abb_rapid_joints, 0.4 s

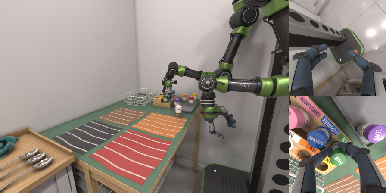R joints -24 10 97 -35 -87 -121, 537 -85 852, 0 0 -100, -78 63 -1, 21, tips 0 -22 144, 12 8 144, -12 24 147. L joints 7 -34 127 -15 -98 -150, 148 239 807, -60 -22 -77, 51 64 -58, 53, tips 0 35 146, 12 -34 146, -12 -34 146. Torso joints 632. Base. Camera 217 912 1127, 45 -86 -25, -89 -45 -4
T_ROB_R: MoveAbsJ [-24.3,9.7,97.4,-35.4,-86.8,-121.3], vmax, fine, tool0;
T_ROB_R: g_MoveTo 21.0;
T_ROB_R: Set_thumb [0.0,-22.3,144.1];
T_ROB_R: Set_index [11.5,7.9,144.3];
T_ROB_R: Set_middle [-11.5,23.7,146.6];
T_ROB_L: MoveAbsJ [7.5,-33.9,126.7,-15.0,-98.2,-149.5], vmax, fine, tool0;
T_ROB_L: g_MoveTo 52.6;
T_ROB_L: Set_thumb [0.0,35.2,145.5];
T_ROB_L: Set_index [11.5,-34.5,146.4];
T_ROB_L: Set_middle [-11.5,-34.5,146.4];
Set_torso [632.2];
Set_base [0.0,0.0,0.0];

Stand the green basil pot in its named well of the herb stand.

T_ROB_R: MoveAbsJ [-24.3,9.6,97.5,-35.4,-86.7,-121.3], vmax, fine, tool0;
T_ROB_R: g_MoveTo 22.2;
T_ROB_R: Set_thumb [0.0,-23.5,144.3];
T_ROB_R: Set_index [11.5,9.9,144.4];
T_ROB_R: Set_middle [-11.5,24.9,146.7];
T_ROB_L: g_MoveTo 52.8;
T_ROB_L: Set_thumb [0.0,34.8,145.7];
T_ROB_L: Set_index [11.5,-34.8,146.5];
T_ROB_L: Set_middle [-11.5,-34.8,146.5];
